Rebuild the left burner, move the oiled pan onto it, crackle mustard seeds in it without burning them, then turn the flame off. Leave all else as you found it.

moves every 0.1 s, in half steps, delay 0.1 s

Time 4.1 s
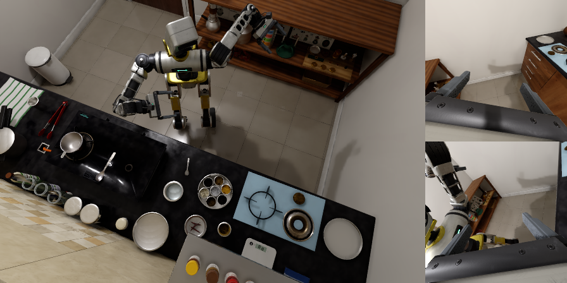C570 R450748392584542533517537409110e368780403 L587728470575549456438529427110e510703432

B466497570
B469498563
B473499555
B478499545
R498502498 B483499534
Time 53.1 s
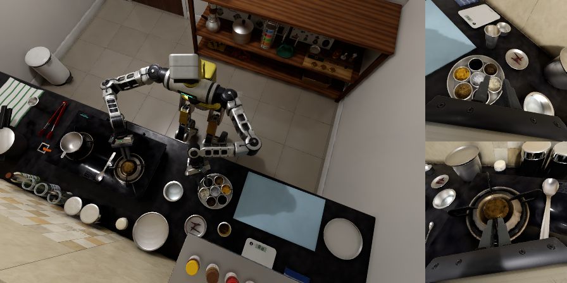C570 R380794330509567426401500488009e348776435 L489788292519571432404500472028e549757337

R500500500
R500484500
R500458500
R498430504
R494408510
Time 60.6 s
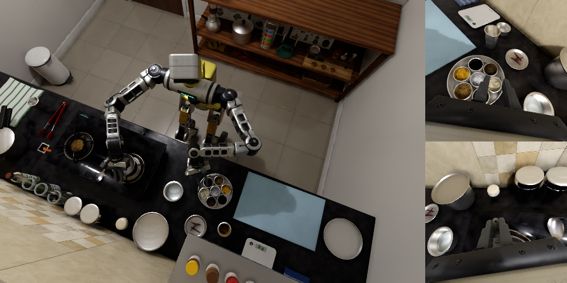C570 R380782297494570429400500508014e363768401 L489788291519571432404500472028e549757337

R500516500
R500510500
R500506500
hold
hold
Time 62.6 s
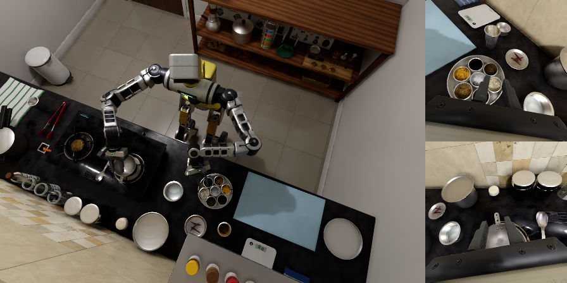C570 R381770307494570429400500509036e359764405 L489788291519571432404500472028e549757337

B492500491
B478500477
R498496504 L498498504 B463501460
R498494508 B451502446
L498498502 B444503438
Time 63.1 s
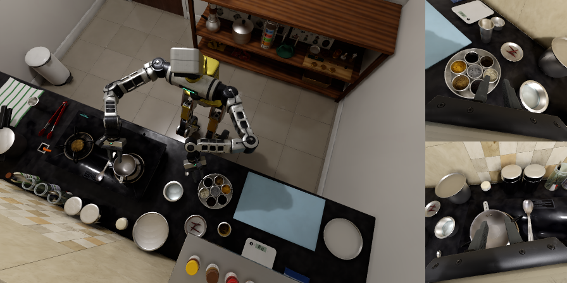C570 R374770325488570430401500517036e360764420 L480788301514571431402500481028e546757340

R500500502 B440504434
B441504436
B448503442
B458502453
B472501467
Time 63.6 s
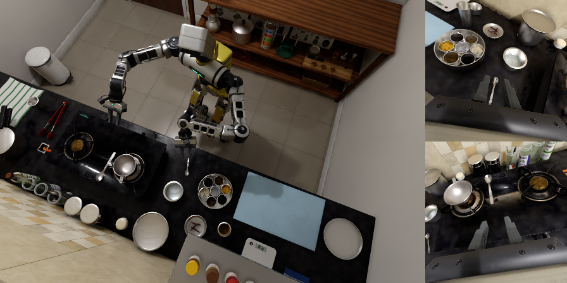C570 R365770378472570434408500539036e373764474 L463788330498571429400500503028e535757353

R500502496 L500502498 B487501485
R500502494 L502502498
R500504492
hold
hold
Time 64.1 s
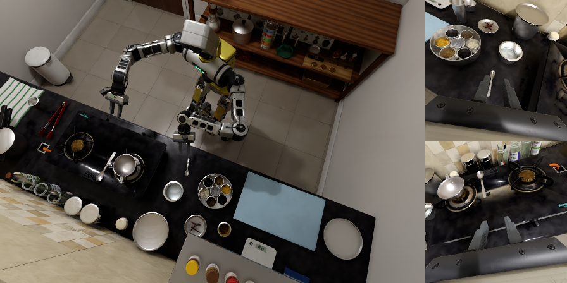C570 R365771386470570436409500542036e379764486 L461788334495571430400500507028e534757357

L500500500
hold
hold
R520514495498494500497 L500516502
R542532490494490502500 L500532506
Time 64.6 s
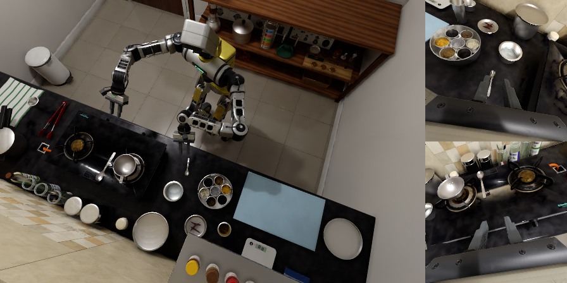C570 R365770386470570436409500542036e379764486 L461788335495571430400500507028e534757357

R559550484492484502500 L502548508
R571558481490480502500 L502556508500498500500
R577560481488480504500 L502562508
R577562481488480504500 L500560510500498500500
R571566483484480505500 L500552510
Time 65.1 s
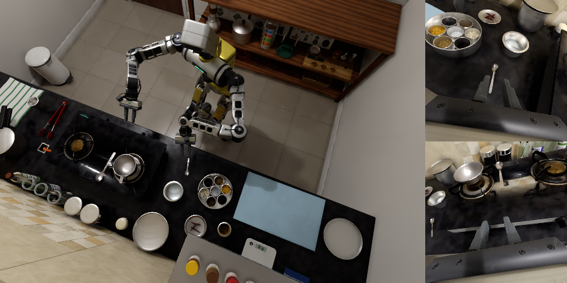C570 R383784382479563425404500527033e379773489 L462802337496571430400500506028e534762356

R562570488478484505500 L500540506
R540568494470490505500 L502522504
R524562497466494505500
R512558502466496505500 L500500500
R508552504468498505500
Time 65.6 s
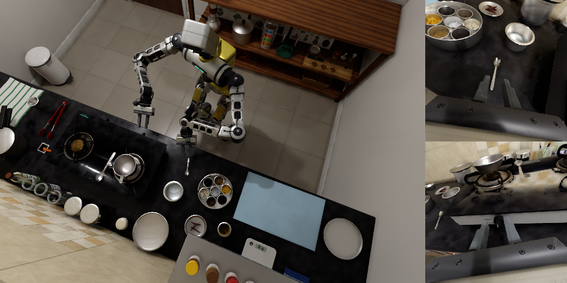C570 R394800379485545412402500517033e382789495 L462809338496571429400500506028e533766357

R506542504472498505500e557604532
R506532502478500505500e587624521
R498522504488502502500e575592513
R494510504
hold
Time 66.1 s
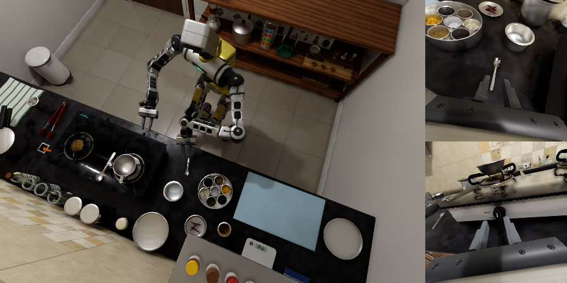C570 R395810380484525404401500516033e397814502 L462809338496571429400500506028e533766357

hold
R498502490 L500530490
R495504480498500500500e511510480 L499558478
R495506474e517514475 L501568476
R493506476e515510477 L501558480
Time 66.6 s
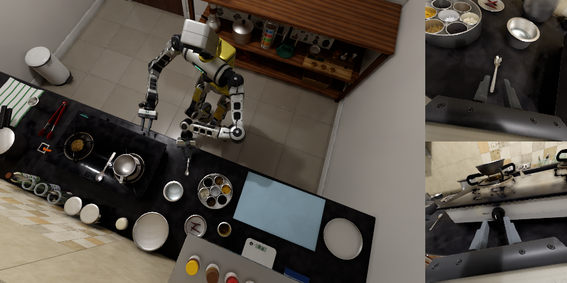C570 R395811378484524404401500517033e399815501 L462817335496571430400500506028e534769357

R495504480e507504480 L500546488
R497504484 L500534494
R497504484 L500518498
R497504486
R498504490
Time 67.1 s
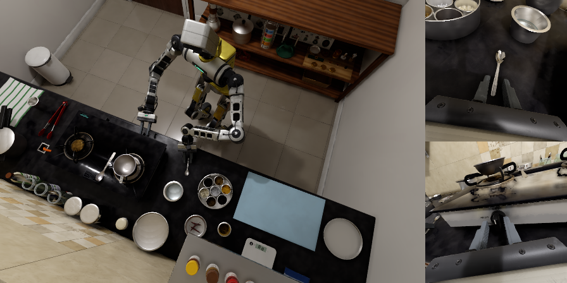C570 R393812373484524404401500517033e401817496 L462825333496570429400500506028e533773357

hold
R498504494502500500497 L500506500502500500497
hold
R502504494500500500497 L500506500502500500497
hold
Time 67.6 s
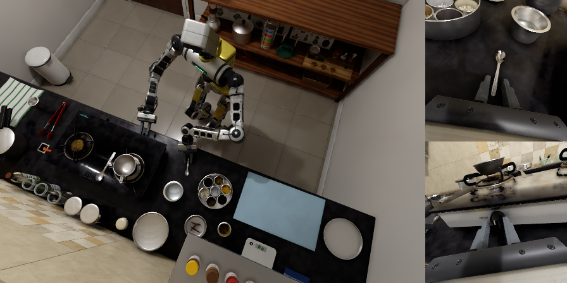C570 R393812373483524404401500517030e401817495 L462825333496570429400500506025e533773357

R504502494502498498497 L500504498502500500497
R502502494502498498500
R502502494500498500497 L500504498500500500497
hold
R504502494500498500497 L502504498500500500497
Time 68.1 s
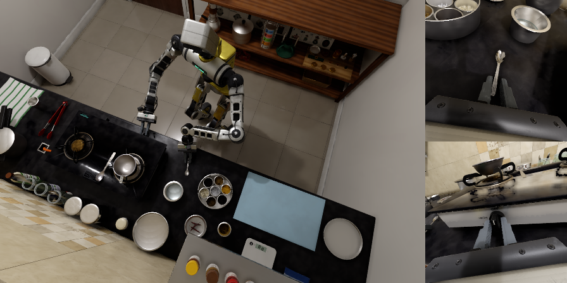C570 R393812373483524404402500518022e401817495 L462825333496570429400500506018e533773357

hold
R504502494502498500497 L502506498502500500497
hold
R506502494500498498497 L500506498502500500497
hold
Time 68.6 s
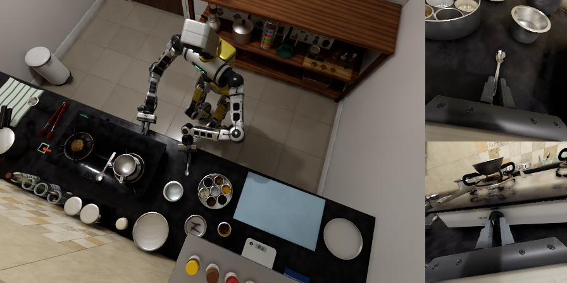C570 R393812373483524404402500518015e401817495 L462825333496571429400500506009e534773357

R504502494500498500497 L500504498500500500497
hold
hold
hold
hold
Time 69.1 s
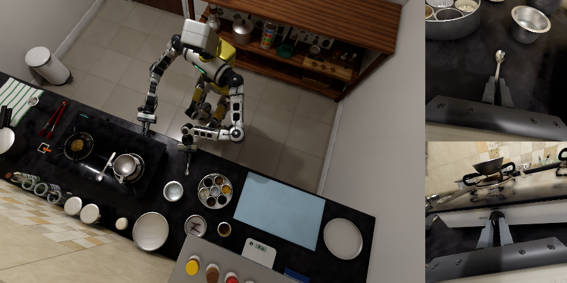C570 R393812373483524404402500518014e401817495 L462825333496570429400500506008e533773357

hold
R504502494505494518500
R504502494508488540500e492492498
R504502494510482560500e494494498
R504502492513478572500e496494498
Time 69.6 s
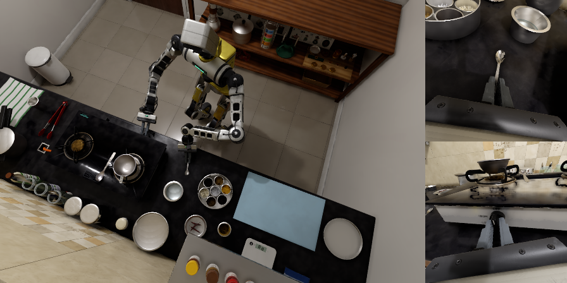C570 R393812373482524405403481513015e401816495 L462825333496570429400500506008e533773357

R506502492513476578500e492492496
R506502492515474579500e492492496
R508502492515474579500e488490496
R508502492515476577507e490490496 Le500494500
R510502490517476577500e490488494
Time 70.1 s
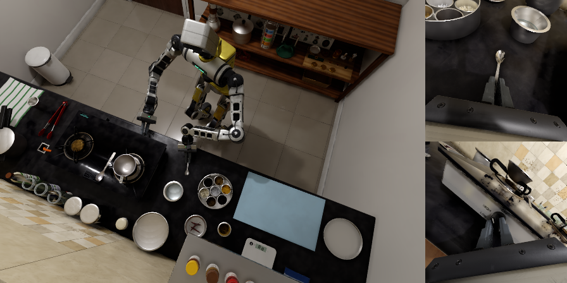C570 R392812373482523404439421493015e400816495 L462825333496570429400500506008e533773357

R508504490517476577500e492490492
R508504488513478568500e496494492
R508506488510482552500e492490492
R508506488507488528500e492490492
R508506488504492510507
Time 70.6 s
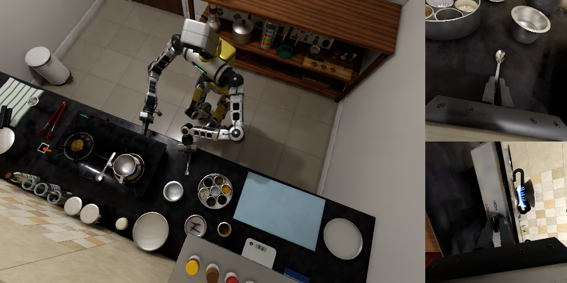C570 R393812373483523404494403477015e399815496 L462825333496570429400500506008e533773357

hold
hold
R508506488502498498500
hold
hold
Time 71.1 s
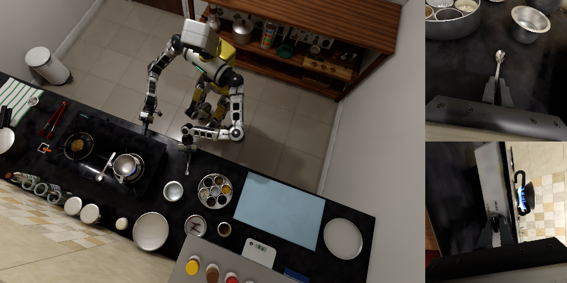C570 R393812373483523404496403477015e398814496 L462825333496570429400500506008e533773357

L500476498
L502446498
L502412494502502500500
L508402492504506498500
L523416481506516494500
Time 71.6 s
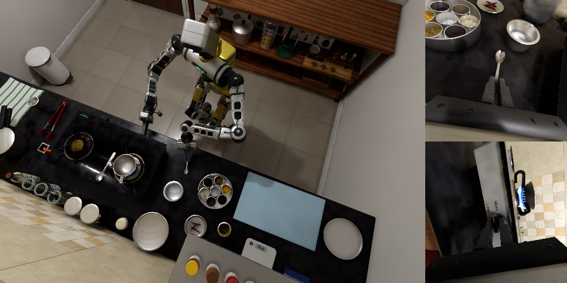C570 R393812373483523404496403477015e399815496 L462812332495571430400500507008e535768357

L541444470512528490500
L549470462514534489500
L551486462514534489500
L553494464514534489500
L553496464514534489500
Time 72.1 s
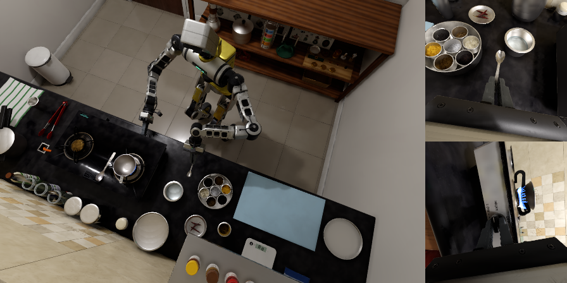C570 R393812373483523404496403477015e399815496 L473801325485579440406507533008e552762359

L553496464514536487500
L551496464514536487500
L551494464514534489500
L553494464514534489500
L555496466514536487500
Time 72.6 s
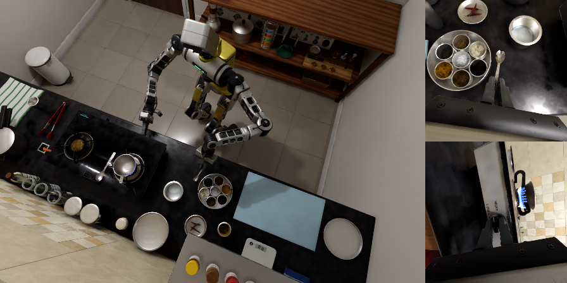C570 R393812373483523404496403477015e399815496 L486799317477586455420510559008e566761364

L555496466514536487500
L555496466514536487500
L555496466514536487500e496488500
L555494466514534487500
L555494464514534489500
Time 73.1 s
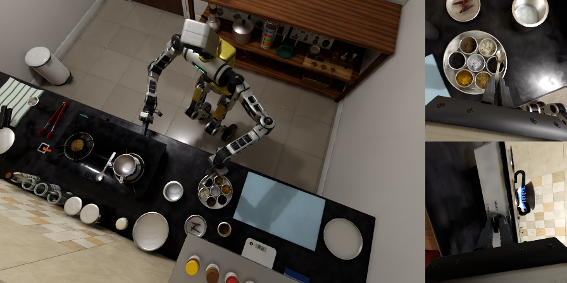C570 R393812373483523404496403477015e399815496 L500797308475594475444508583008e569760366

L555496464514536487500
L555494466514534487500
L547494470512530490500
L537498477510522492500
L519500485504512496500
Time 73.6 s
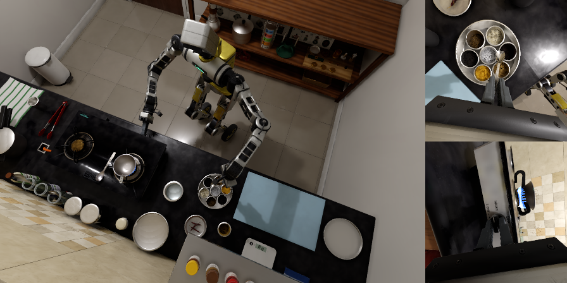C570 R393812373483523404496403477015e399815496 L515795299480598495474500597008e562757363

hold
L502502498
L502504498500500498500
hold
L496504498502500498500
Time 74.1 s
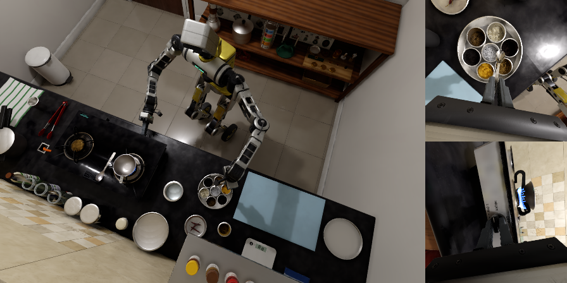C570 R393812373483523404496403477015e399815496 L517795298482598496478500598008e560757362

L484506505503500486500
L472508511507500472500
L464508513509500466500
L464508513509500464500
L466512513507500466500
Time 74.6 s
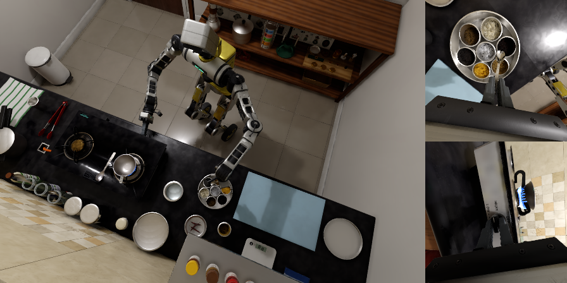C570 R393812373483523404496403477015e399815496 L512796301498600500478499597008e552755359

L470518511507500470500
L482532505505500480500
L490544500504500490500
L498552498502500496500
L496548498
